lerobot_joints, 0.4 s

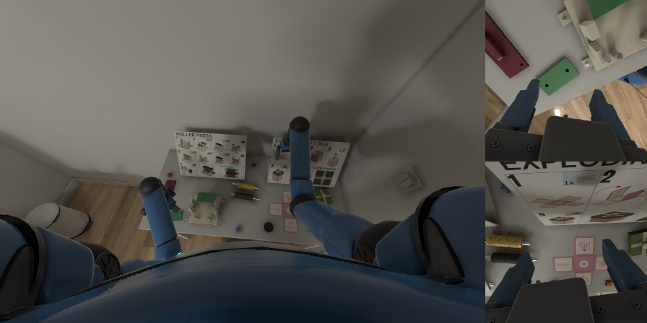R joints 6 22 91 0 -113 -6, 554 -263 255, 0 0 -100, 0 -100 0, 94. L joints 22 -7 109 0 -103 -70, 370 331 155, 0 -1 -100, -74 -67 0, 70. Torso joints 845. Base. Camera 99 -4 957, 53 -3 -85, -6 -100 0
{"right_j1.pos": 5.7, "right_j2.pos": 22.0, "right_j3.pos": 91.5, "right_j4.pos": 0.0, "right_j5.pos": -113.5, "right_j6.pos": -5.7, "right_grip.pos": 100, "left_j1.pos": 22.0, "left_j2.pos": -6.7, "left_j3.pos": 109.5, "left_j4.pos": 0.3, "left_j5.pos": -102.8, "left_j6.pos": -69.9, "left_grip.pos": 74, "t1.pos": 845.0, "forward.pos": 0.0, "left.pos": 0.0, "turn_left.pos": 0.0}

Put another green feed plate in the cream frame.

{"right_j1.pos": 5.7, "right_j2.pos": 22.0, "right_j3.pos": 91.4, "right_j4.pos": 0.0, "right_j5.pos": -113.4, "right_j6.pos": -5.7, "right_grip.pos": 100, "left_j1.pos": 30.3, "left_j2.pos": -6.5, "left_j3.pos": 100.9, "left_j4.pos": 0.2, "left_j5.pos": -94.6, "left_j6.pos": -116.2, "left_grip.pos": 74, "t1.pos": 845.0, "forward.pos": 0.2, "left.pos": -0.1, "turn_left.pos": 0.0}
